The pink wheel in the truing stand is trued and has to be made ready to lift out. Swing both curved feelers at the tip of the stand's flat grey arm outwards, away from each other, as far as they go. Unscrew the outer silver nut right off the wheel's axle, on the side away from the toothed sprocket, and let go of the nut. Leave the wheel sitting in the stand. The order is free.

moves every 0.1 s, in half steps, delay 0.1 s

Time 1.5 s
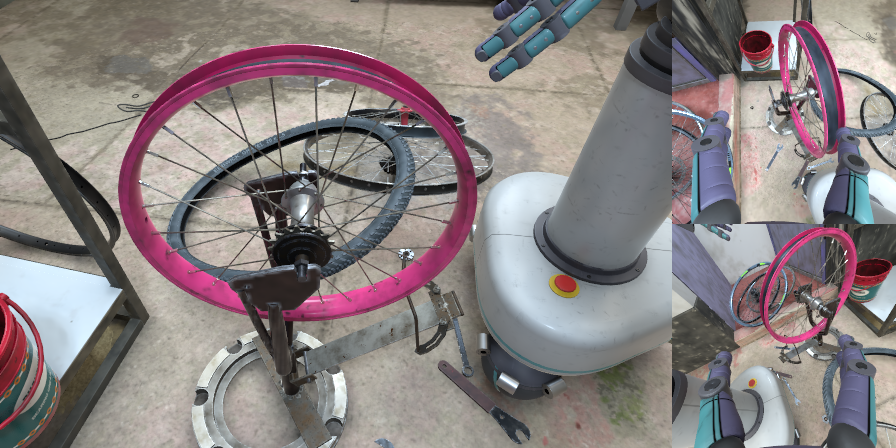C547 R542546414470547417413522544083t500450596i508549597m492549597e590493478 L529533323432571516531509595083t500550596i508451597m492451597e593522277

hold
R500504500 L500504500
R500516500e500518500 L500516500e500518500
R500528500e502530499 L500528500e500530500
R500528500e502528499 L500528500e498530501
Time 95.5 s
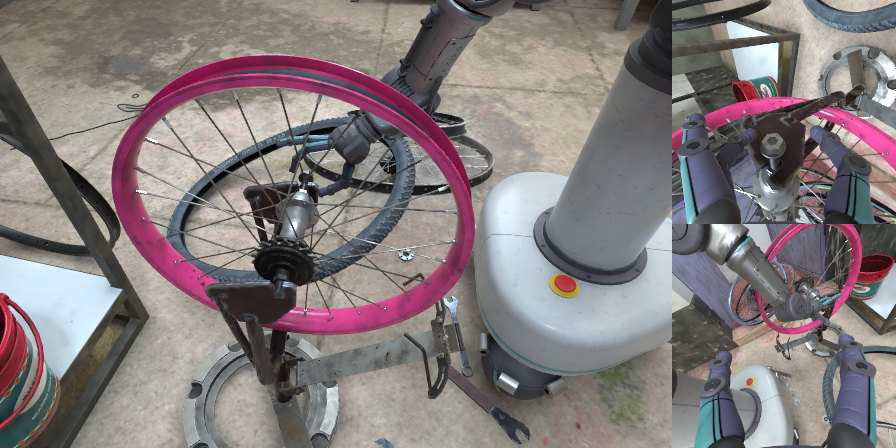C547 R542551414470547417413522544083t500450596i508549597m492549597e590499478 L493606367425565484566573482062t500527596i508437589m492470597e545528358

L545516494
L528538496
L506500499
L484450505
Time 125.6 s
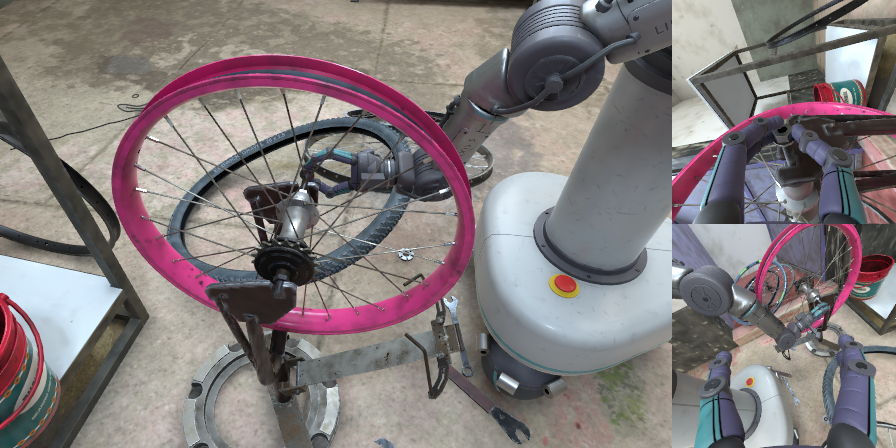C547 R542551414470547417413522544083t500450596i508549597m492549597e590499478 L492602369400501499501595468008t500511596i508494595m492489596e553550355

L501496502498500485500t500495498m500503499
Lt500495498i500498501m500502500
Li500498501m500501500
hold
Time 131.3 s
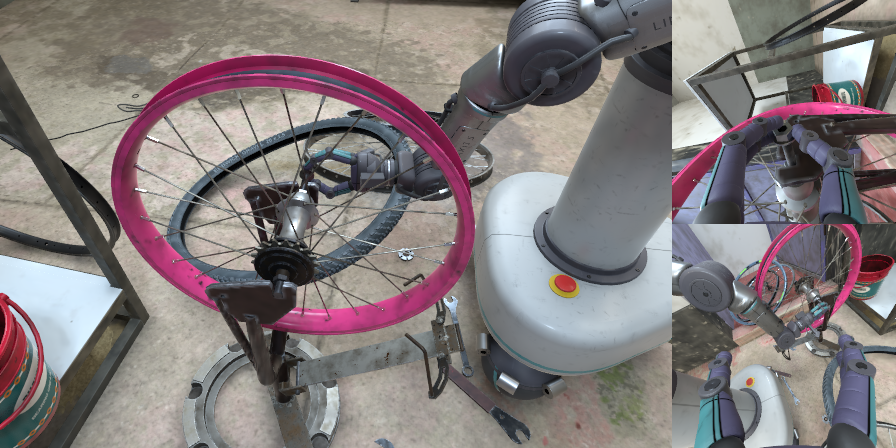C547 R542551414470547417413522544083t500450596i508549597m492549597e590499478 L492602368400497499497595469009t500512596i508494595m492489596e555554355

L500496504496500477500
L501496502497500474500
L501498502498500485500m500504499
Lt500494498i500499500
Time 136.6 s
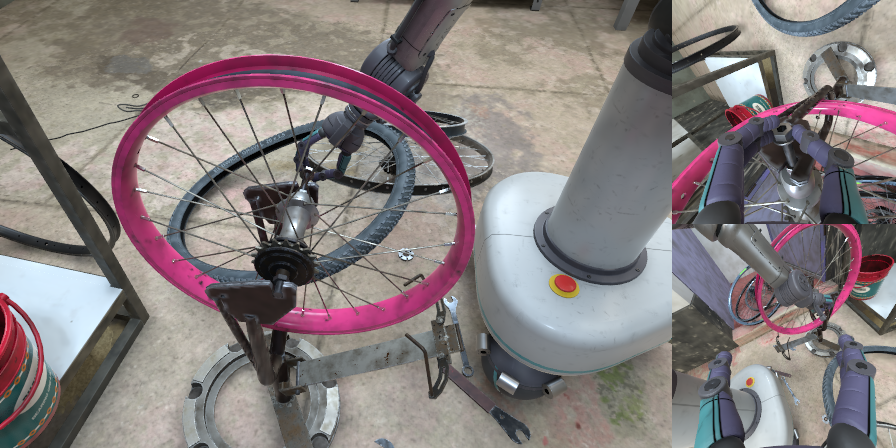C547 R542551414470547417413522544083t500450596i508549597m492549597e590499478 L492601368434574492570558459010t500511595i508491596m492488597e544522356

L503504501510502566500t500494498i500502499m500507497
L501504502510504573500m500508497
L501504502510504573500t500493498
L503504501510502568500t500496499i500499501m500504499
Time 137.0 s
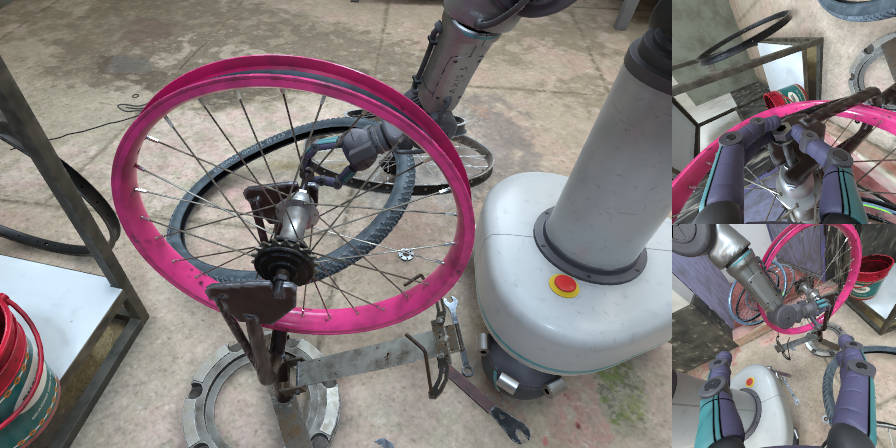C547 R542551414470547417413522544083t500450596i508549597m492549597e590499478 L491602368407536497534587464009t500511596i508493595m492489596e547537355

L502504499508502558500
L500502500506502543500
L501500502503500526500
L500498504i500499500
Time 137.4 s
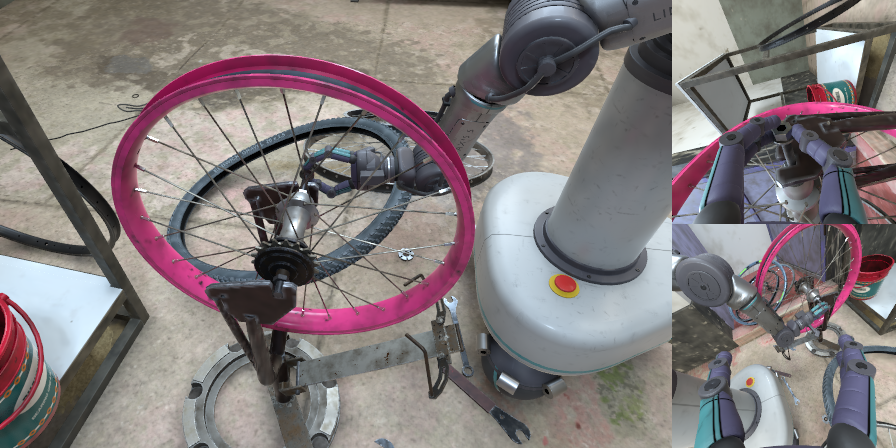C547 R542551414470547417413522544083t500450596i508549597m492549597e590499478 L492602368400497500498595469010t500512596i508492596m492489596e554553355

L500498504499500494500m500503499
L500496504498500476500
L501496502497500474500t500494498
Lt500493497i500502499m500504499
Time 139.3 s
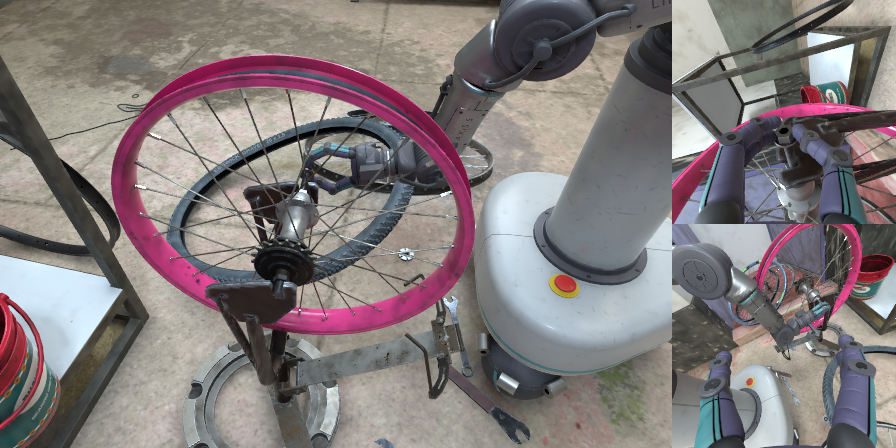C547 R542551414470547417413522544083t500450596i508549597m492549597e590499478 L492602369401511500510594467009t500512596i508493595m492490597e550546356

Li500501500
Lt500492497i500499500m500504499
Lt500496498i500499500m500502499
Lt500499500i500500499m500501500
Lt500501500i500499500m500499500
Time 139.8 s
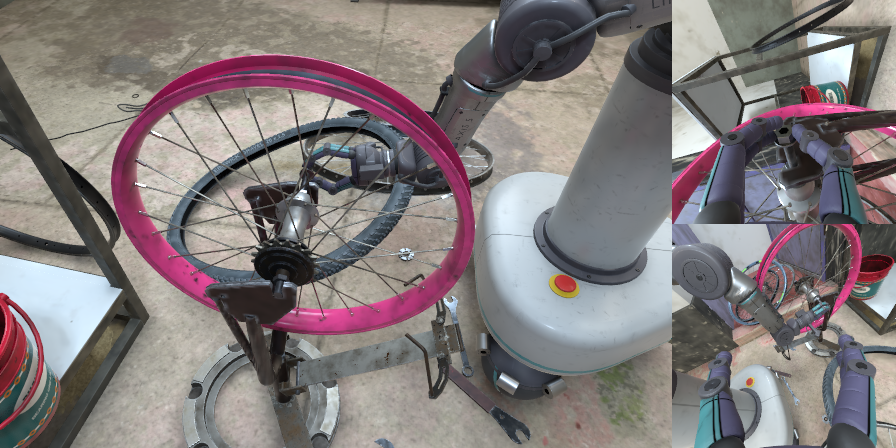C547 R542551414470547417413522544083t500450596i508549597m492549597e590499478 L492602369401511499510594467010t500512596i508493595m492489596e550546356

hold
Lt500500499m500498500
Lt500501500i500498501m500498500
Lt500504500i500495501m500495500
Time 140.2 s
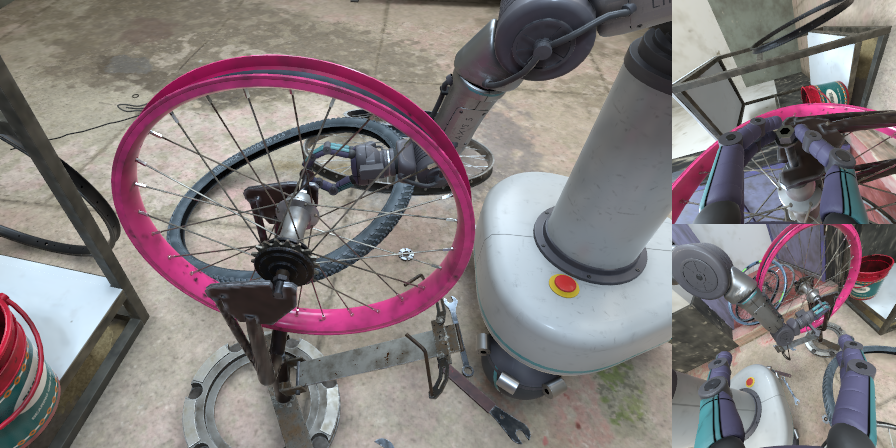C547 R542551414470547417413522544083t500450596i508549597m492549597e590499478 L492602369401510500510594467013t500514596i508493595m492488597e550545356

Lt500505500i500492501m500495500
Li500492501
Lt500501500i500494501
hold
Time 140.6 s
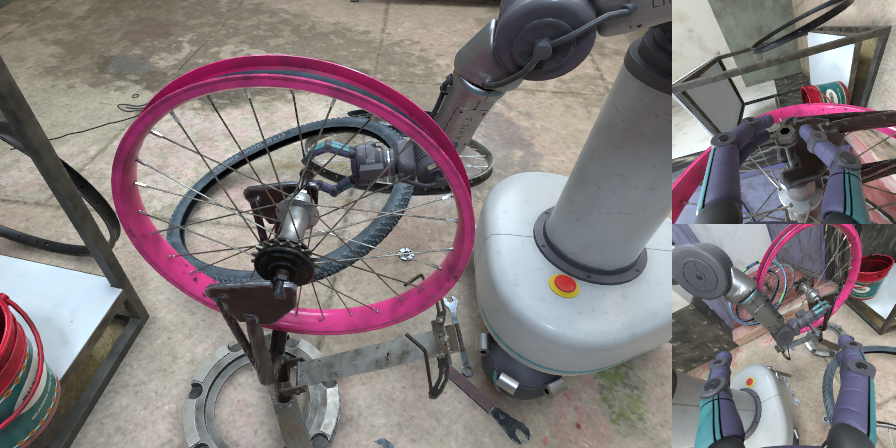C547 R542551414470547417413522544083t500450596i508549597m492549597e590499478 L492602369401510499510594467024t500519596i508484596m492483597e550545356

Li500498501m500499500
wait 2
L500498500498500492500
L499496498497498474500
L498494497494498455500
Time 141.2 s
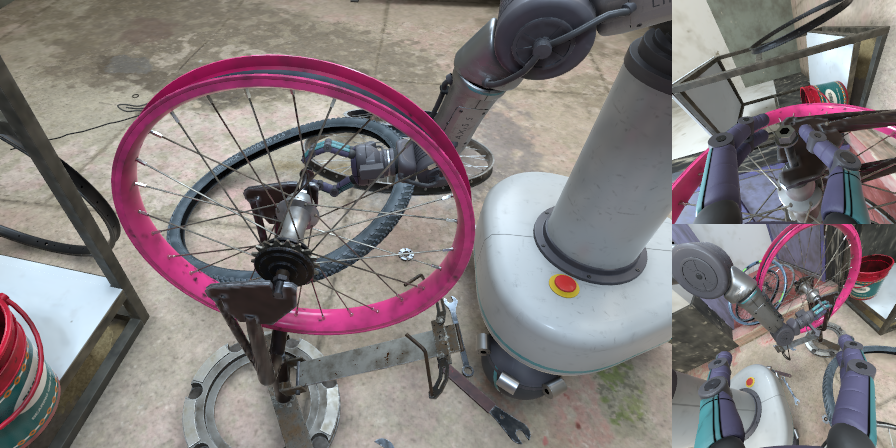C547 R542551414470547417413522544083t500450596i508549597m492549597e590499478 L492602369401515499515593466024t500518596i508483597m492482597e548542356

L498494497490498439500
L499494498490498432500
L497494499491498433500
L497494499493498440500
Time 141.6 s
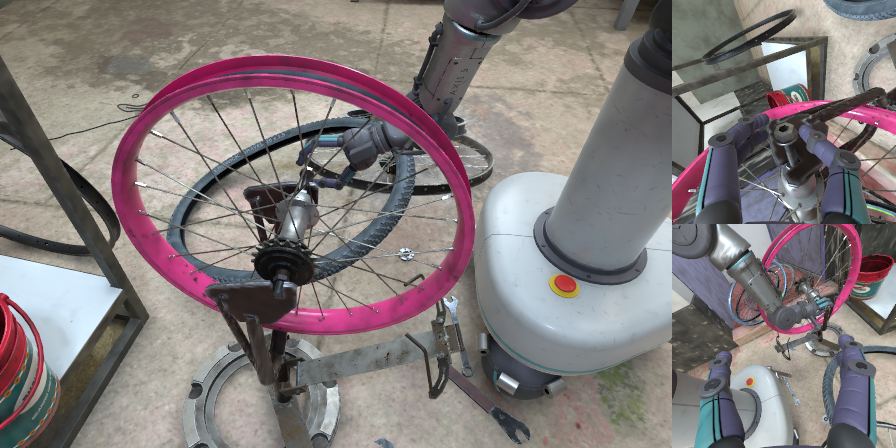C547 R542551414470547417413522544083t500450596i508549597m492549597e590499478 L491601368417556495553575462024t500518596i508483597m492482597e544525355

L500496500494500450500
L499496503496500465500
L499498503499500478500
hold
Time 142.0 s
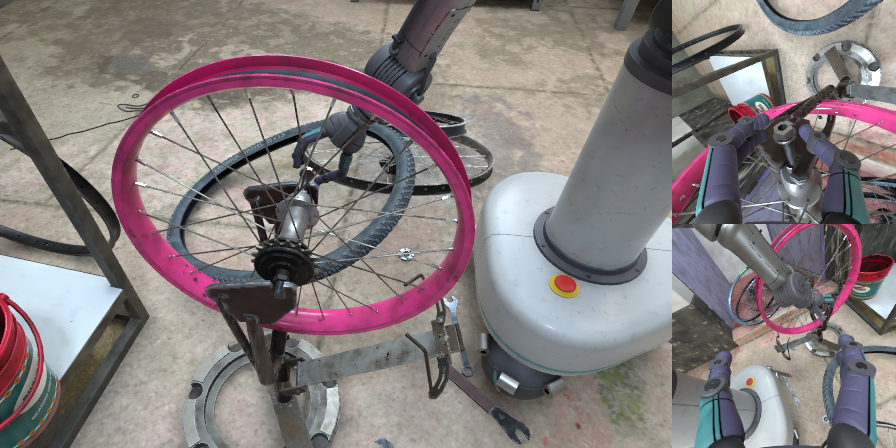C547 R542551414470547417413522544083t500450596i508549597m492549597e590499478 L491601369439579492574553459024t500518596i508483597m492482597e545520357

L500500500500500496500
hold
hold
hold
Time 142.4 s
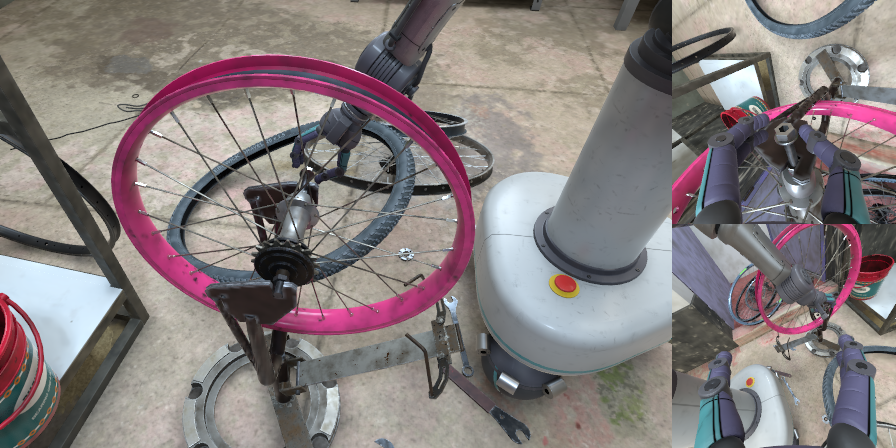C547 R542551414470547417413522544083t500450596i508549597m492549597e590499478 L491601369442581492576550459024t500518596i508483597m492482597e545520357

hold
hold
L501502497
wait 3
Lt500496500i500504500m500503500
Lt500494500i500505500m500505500
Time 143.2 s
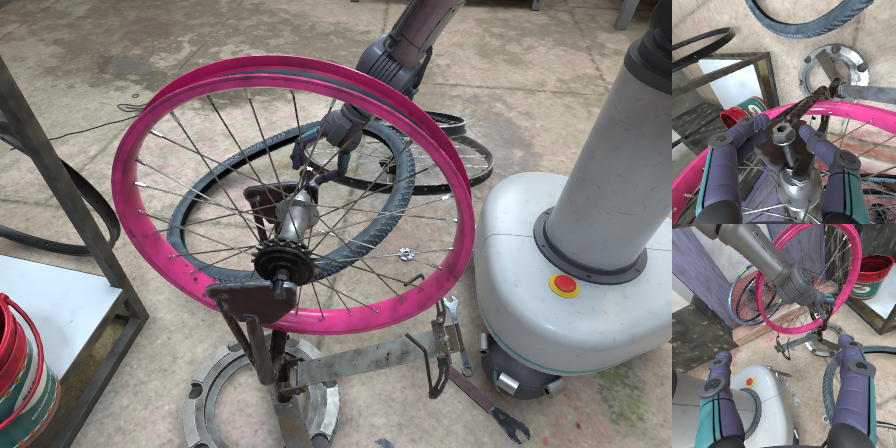C547 R542551414470547417413522544083t500450596i508549597m492549597e590499478 L491601368442581492576550459021t500516596i508484597m492483597e544521357

Li500506500
Lt500496500m500505500
Lt500496499i500503499m500502500
Lt500492497i500505498m500505498
Lt500488495i500508497m500508497
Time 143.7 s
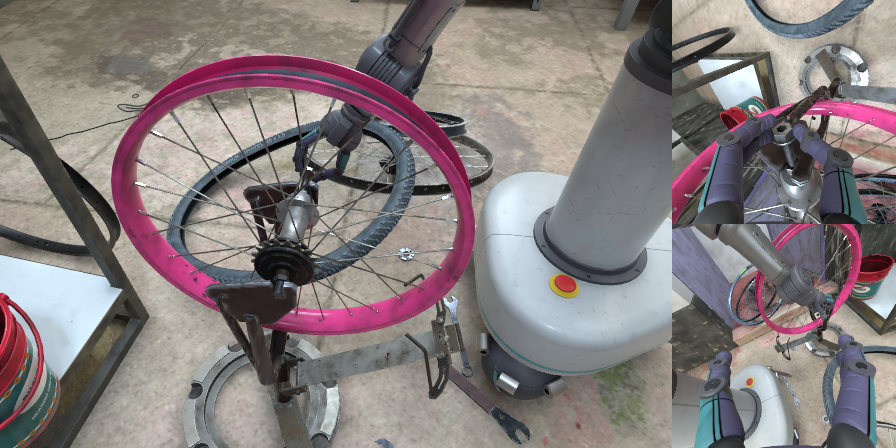C547 R542551414470547417413522544083t500450596i508549597m492549597e590499478 L491601368442581492576550459013t500512596i508489597m492487597e544520357

Lt500490495
Lt500490496m500508497
Lt500492497i500501500
Lm500507498
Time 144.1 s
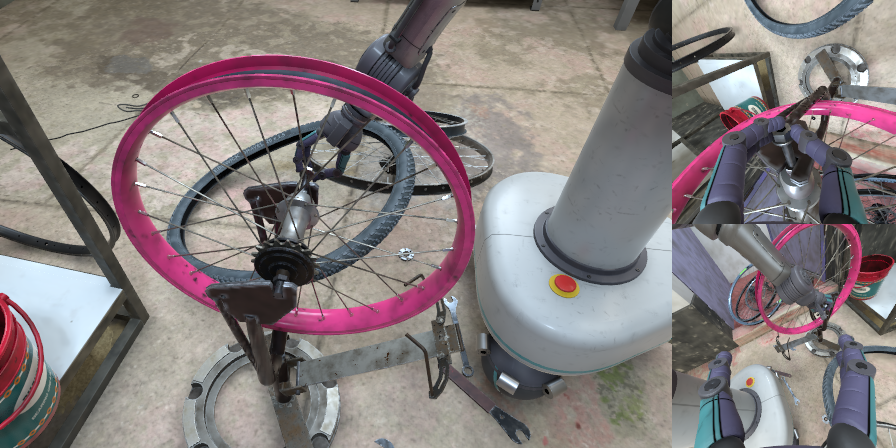C547 R542551414470547417413522544083t500450596i508549597m492549597e590499478 L492601368442581492576550459007t500510596i508496594m492488596e544521357

Lt500493498i500499501
L501498497500500507500t500494498i500498501m500505499e498500497
L501500497502500520500t500495498m500504499e497504490
L501502497505500536500t500496499i500497501m500503499
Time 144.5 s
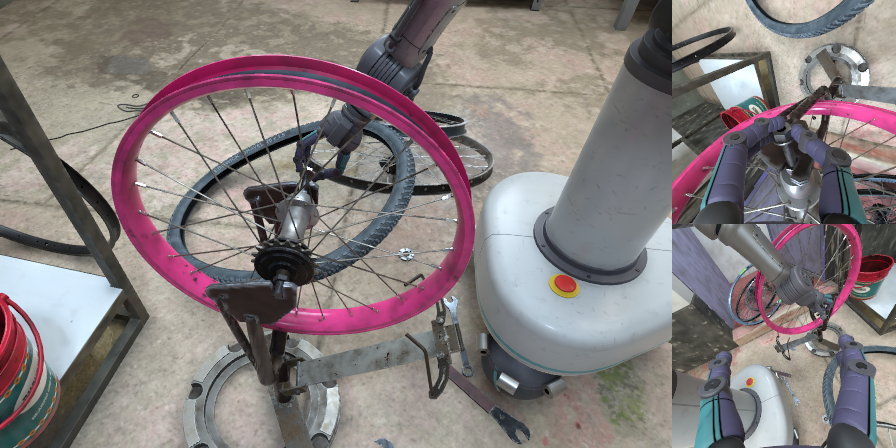C547 R542551414470547417413522544083t500450596i508549597m492549597e590499478 L492601368439579492574553459008t500511596i508495595m492488597e544521356

L502502499508500553500t500498499i500497501
L502504499509502564500i500497501m500502499
L503504501510502573500t500498499
L503504501510502573500t500497499
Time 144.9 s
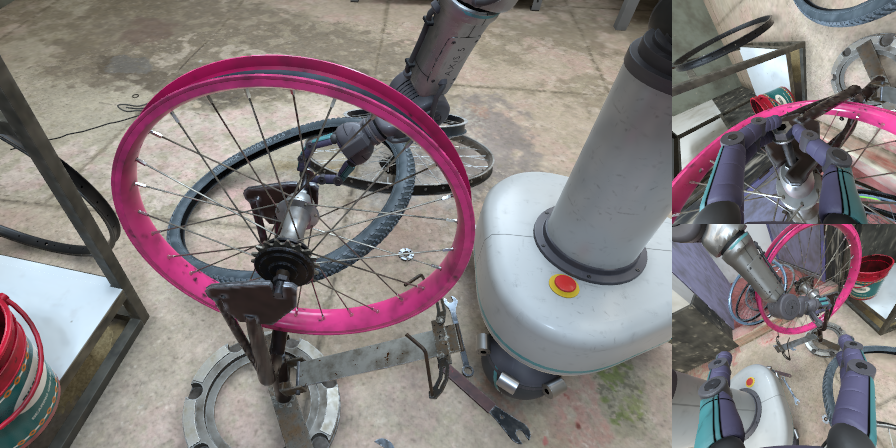C547 R542551414470547417413522544083t500450596i508549597m492549597e590499478 L491602368413549496547580463010t500512596i508492596m492488596e545532355

L501504502510504568500t500495498i500501499m500504499
L500504500507502560500t500493498i500502499m500505499
L502502499506500545500t500492497i500503499
L503500501503500526500
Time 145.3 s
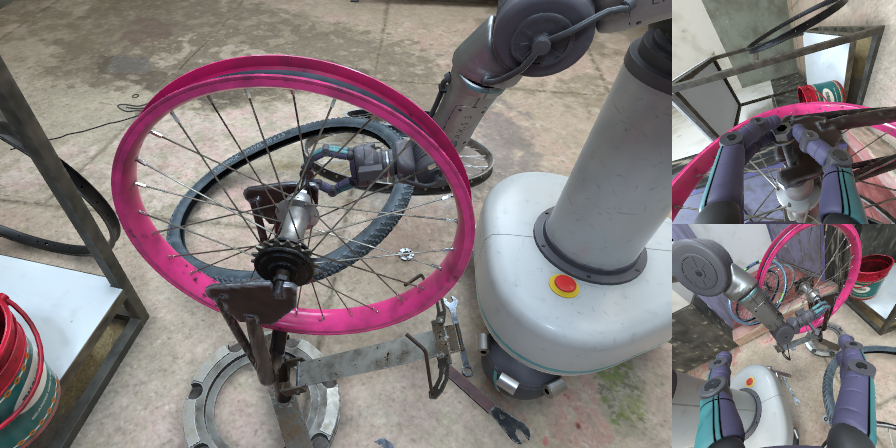C547 R542551414470547417413522544083t500450596i508549597m492549597e590499478 L492602368400504499504595468009t500511596i508493595m492488596e553551355

L502498503502500511500
L500498504500500496500t500494498i500499500m500504499
L500496504497500479500t500495498m500502499
L500494504497500474500t500496499i500497501
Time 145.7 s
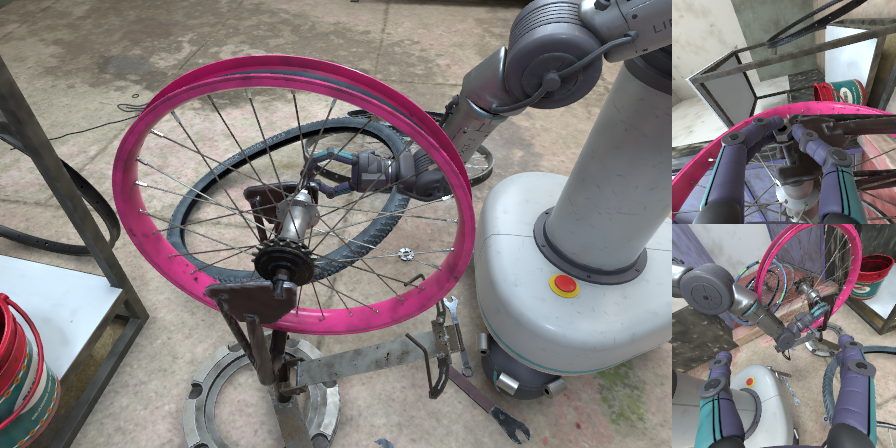C547 R542551414470547417413522544083t500450596i508549597m492549597e590499478 L492602369400503499503595468009t500512596i508494595m492489597e552549355

Lt500496499m500501500
L500498500i500499501m500501500
L500498500499500498500t500494498
Lt500495498
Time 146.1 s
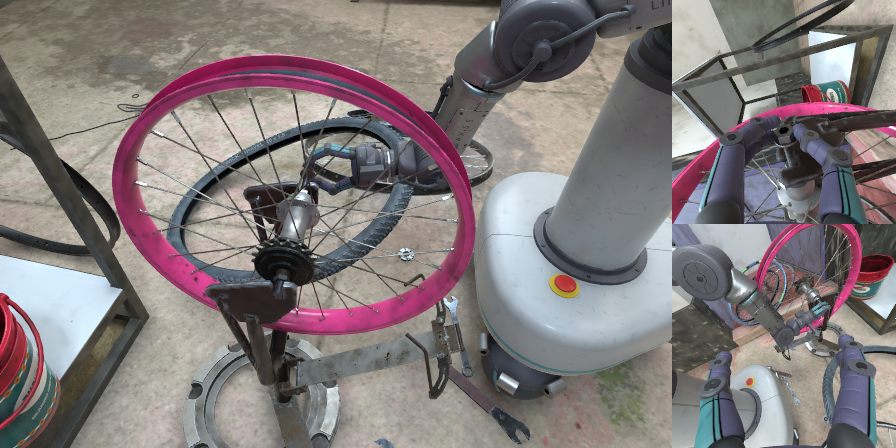C547 R542551414470547417413522544083t500450596i508549597m492549597e590499478 L492602369400510499510594467011t500512597i508492596m492489597e550546356

Lm500500499
Lt500496499i500499500
hold
Lm500500501
Lt500498499i500498500m500499501
L500500500t500502499i500494501m500496501
Lt500505499i500492500m500494500
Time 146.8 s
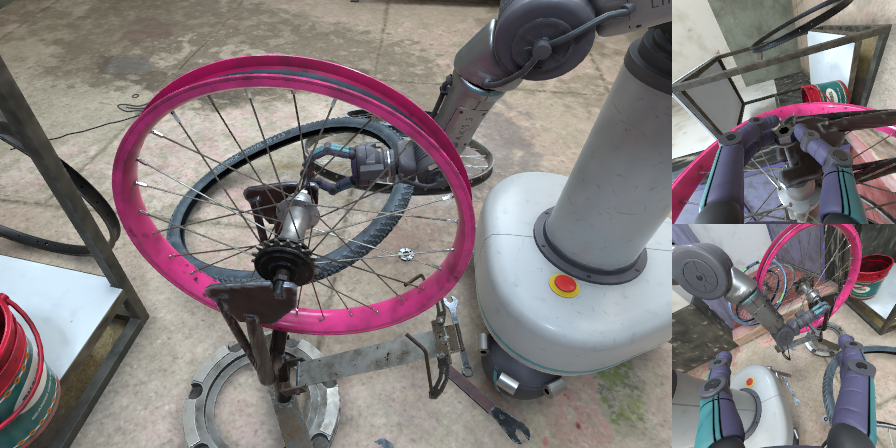C547 R542551414470547417413522544083t500450596i508549597m492549597e590499478 L492602369401510499510594467015t500514596i508488597m492487597e550546356

Lt500505499i500493500
hold
hold
hold
hold
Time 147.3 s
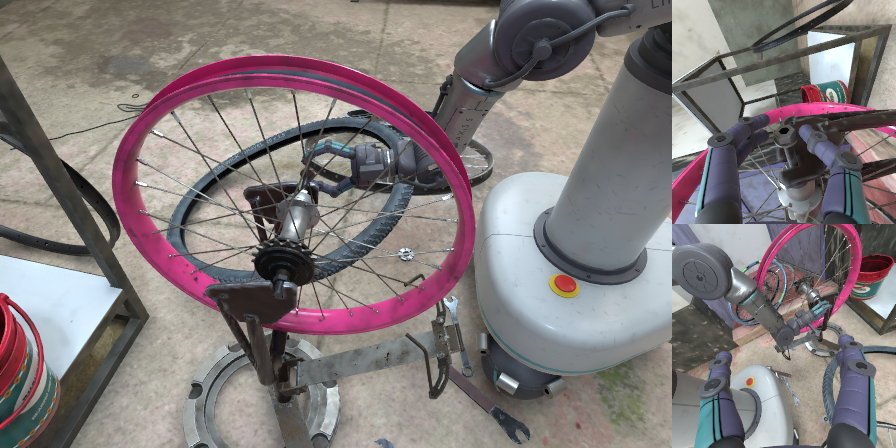C547 R542551414470547417413522544083t500450596i508549597m492549597e590499478 L492602369401510499510594467025t500519596i508483596m492483597e550546356

hold
L500500500499500498500
L500498500497500483500
L499496498495500464500e474444494
L498494497494498446500
L498492497491498433500
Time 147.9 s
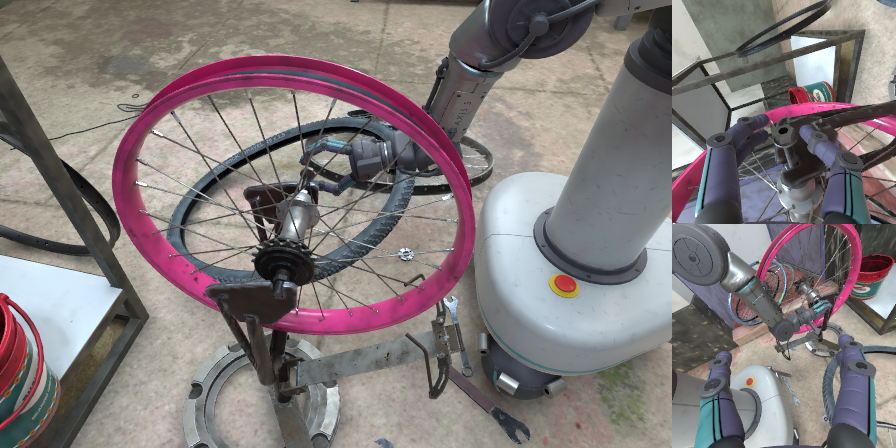C547 R542551414470547417413522544083t500450596i508549597m492549597e590499478 L491602368406534498532588464025t500519596i508483596m492483597e546535355

L499492498490498432500
L498494497491498436500
L497496499494498446500
L498496501496500456500
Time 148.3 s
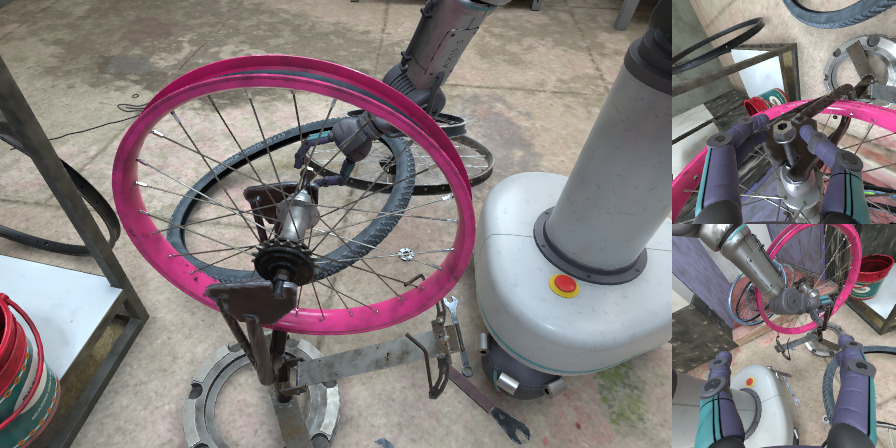C547 R542551414470547417413522544083t500450596i508549597m492549597e590499478 L491601368434574493570559460025t500519596i508482596m492483597e544522355

L499498503497500471500
L499498503498500485500
hold
L500500500501500497500
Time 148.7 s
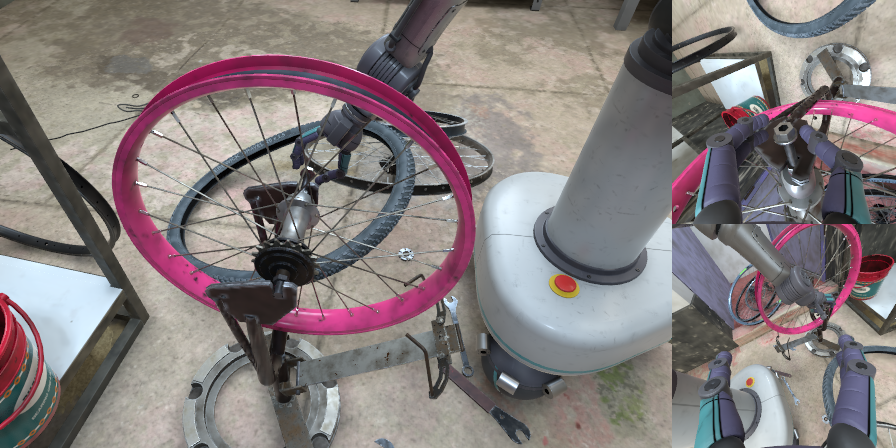C547 R542551414470547417413522544083t500450596i508549597m492549597e590499478 L491601368441581492576551459025t500519596i508482596m492483597e544520357

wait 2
Lt500499500i500501500m500501500
Lt500496500i500504500m500505500
hold
Lt500496500i500504500m500505500
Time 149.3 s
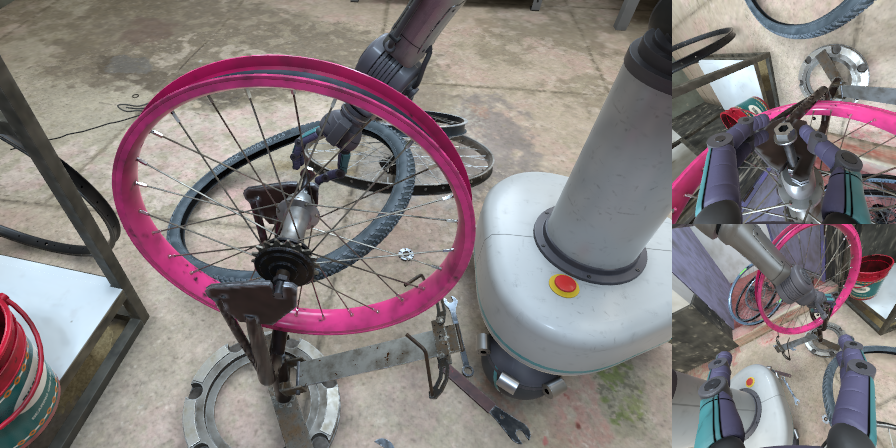C547 R542551414470547417413522544083t500450596i508549597m492549597e590499478 L491601368442581492576551459021t500517596i508484596m492485597e544520357

Lt500496500i500504500m500504500
Lt500498500i500501500m500501500
Lt500494498i500504499m500504499
Lt500490496i500507497m500507497
Lt500491497i500506498
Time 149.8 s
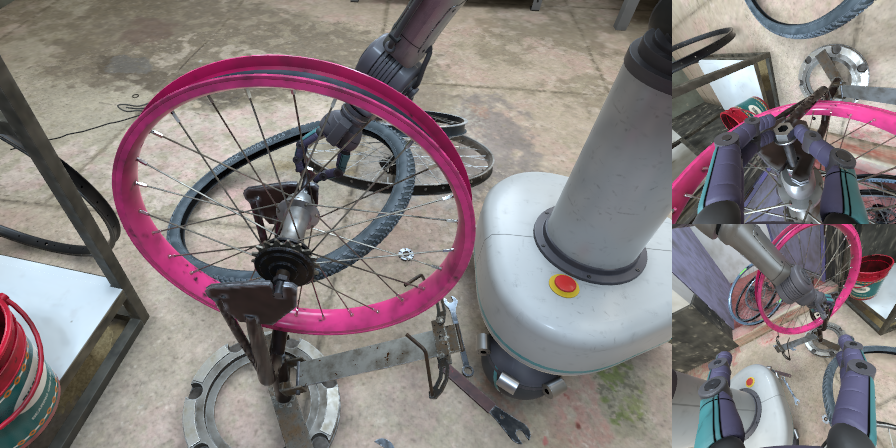C547 R542551414470547417413522544083t500450596i508549597m492549597e590499478 L491601368442581492576550459012t500513596i508489596m492489597e544520357

Li500505499m500507498
Lt500492497m500508498
Lt500491497
L500498500499500503500i500502500m500509497
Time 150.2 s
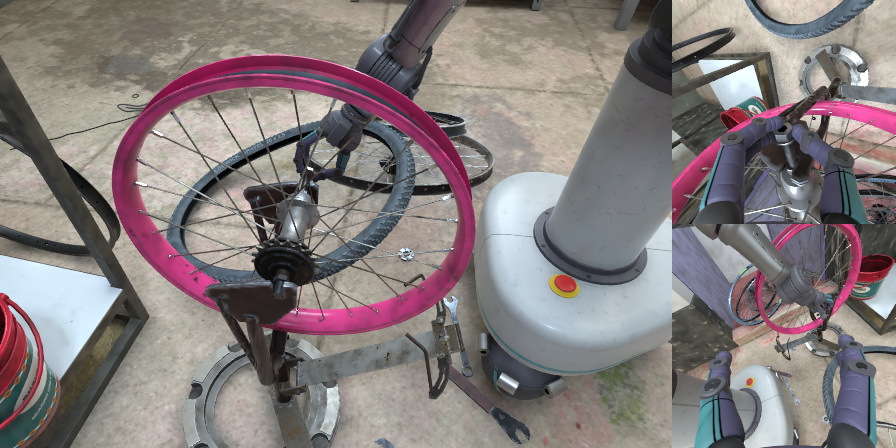C547 R542551414470547417413522544083t500450596i508549597m492549597e590499478 L491601368442581492576550459008t500511595i508495595m492489597e544520357

L501500497501500513500e500500496
L502502496502500527500e495508484
L503502498506500545500t500494497i500499500m500507497
L502502499509500559500t500496499i500497501m500507498
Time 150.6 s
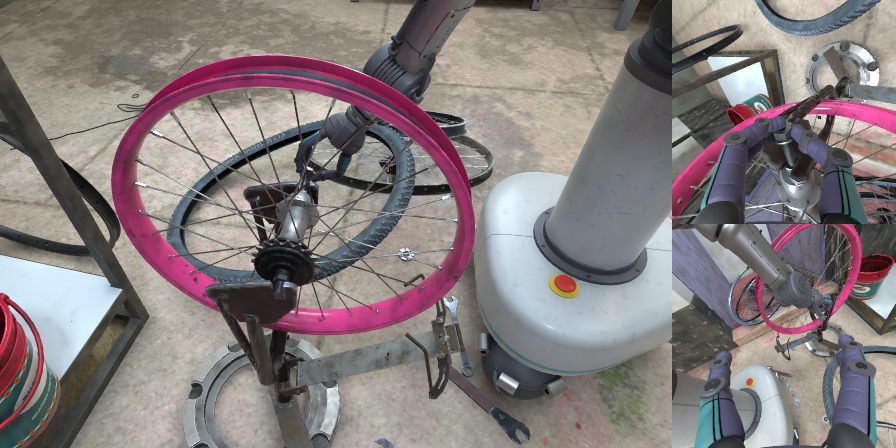C547 R542551414470547417413522544083t500450596i508549597m492549597e590499478 L492601368431572493568561460007t500510595i508496595m492488597e544523355

L502504499511502570500t500498499i500496501m500506498
L502504499510502573500
L503504501511502570500m500505499
L502504499509502567500
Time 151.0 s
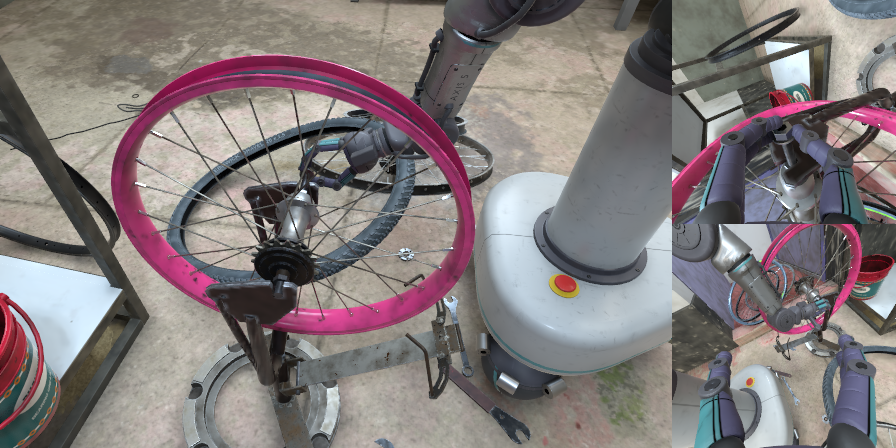C547 R542551414470547417413522544083t500450596i508549597m492549597e590499478 L491602368405531498530589465010t500512596i508493595m492489597e547539355

L502504499507502552500
L502502499504502535500
L501500502501500518500
L500500504
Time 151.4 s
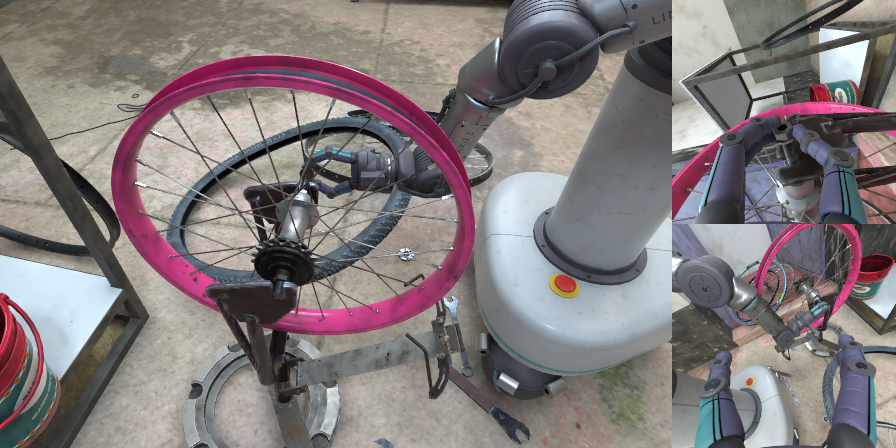C547 R542551414470547417413522544083t500450596i508549597m492549597e590499478 L492602368400498500498595469010t500512596i508492596m492489597e554553355

L500498504499500487500
L501496502496500472500
L500496500497500479500
L501498502499500491500
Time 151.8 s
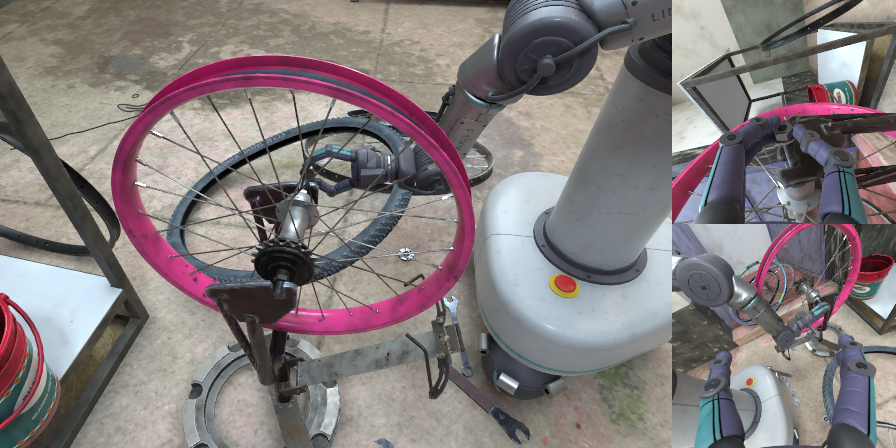C547 R542551414470547417413522544083t500450596i508549597m492549597e590499478 L492602369400508499508594467010t500512596i508492596m492489597e550546355

hold
L500500500
hold
hold
L502500503
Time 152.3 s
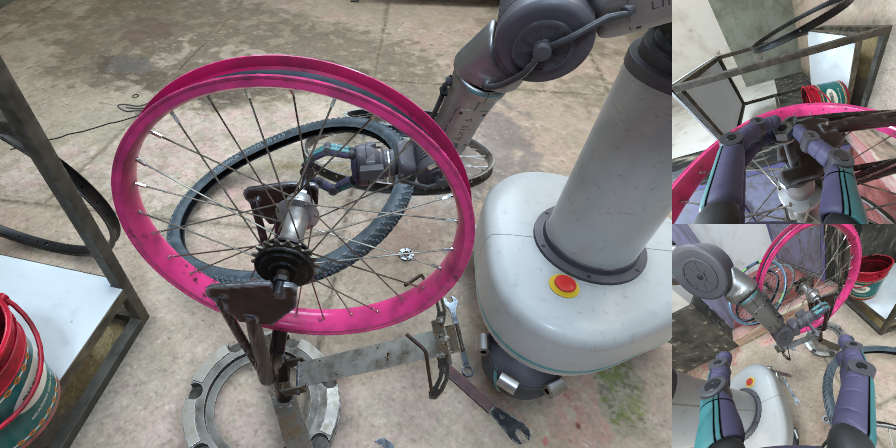C547 R542551414470547417413522544083t500450596i508549597m492549597e590499478 L492602369401510499510594467010t500512596i508492596m492489597e550546355

L502500508
L504500511
L508500514502500499500
L516500512507498496500
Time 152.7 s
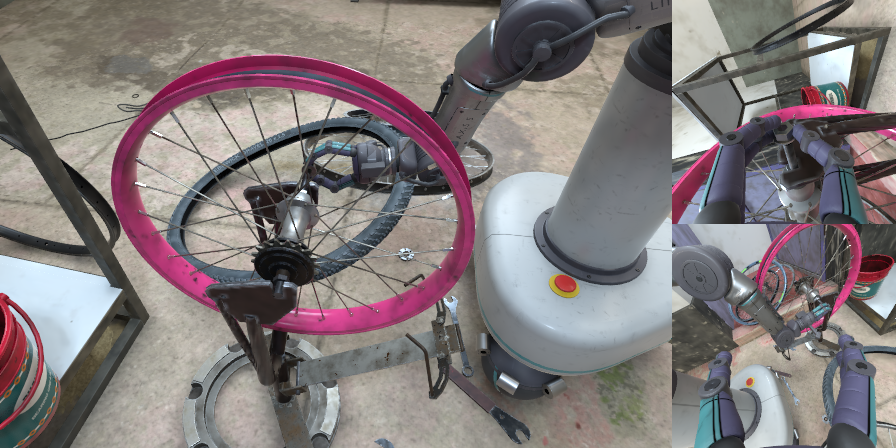C547 R542551414470547417413522544083t500450596i508549597m492549597e590499478 L493602371401511499510594468010t500512596i508492596m492489597e551546357

L526502506512498493500
L543506503521498488500
L558508504529496483500
L572516500536494479500
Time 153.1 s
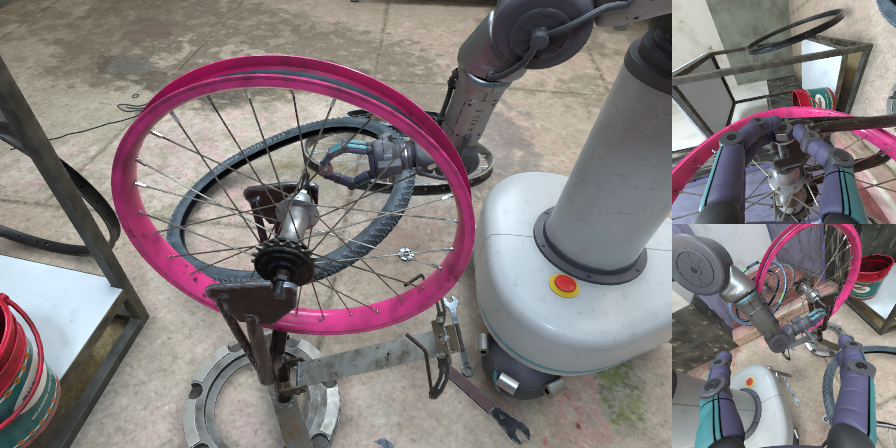C547 R542551414470547417413522544083t500450596i508549597m492549597e590499478 L502603372402519499519597482010t500512596i508492596m492489597e549542357

L580522495540494477500
L582526490542494476500e492502474
L582532485542494476500
L580536479542494476500
